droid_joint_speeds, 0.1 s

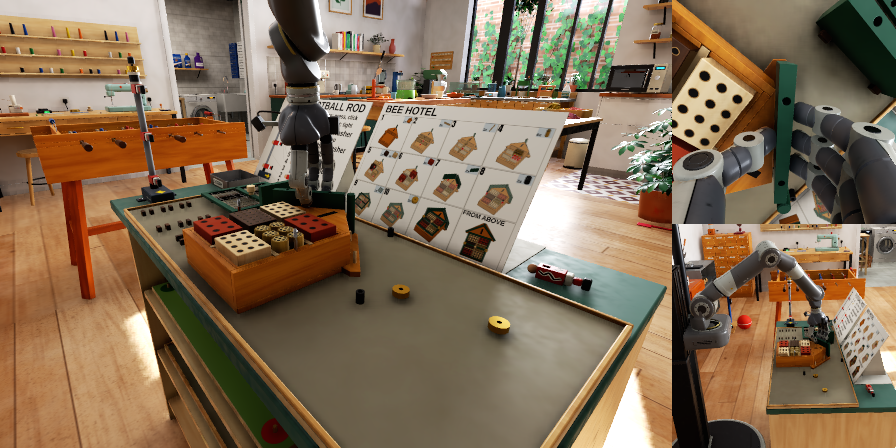R joints 1 50 26 92 -42 46 -4, 651 197 104, 8 4 -100, 86 51 9, 11, tips 0 -19 176, 30 15 178, 0 15 178, -30 15 178. Torso joints 767. Camera 186 -328 309, 67 65 -36, 69 -72 0

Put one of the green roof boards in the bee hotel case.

[0.00, 0.00, 0.00, 0.00, 0.00, 0.00, 0.00, 0.89, 0.000, -0.018, 0.001, 0.000, 0.024, -0.001, 0.000, 0.024, -0.001, 0.000, 0.024, -0.001, 0.000]
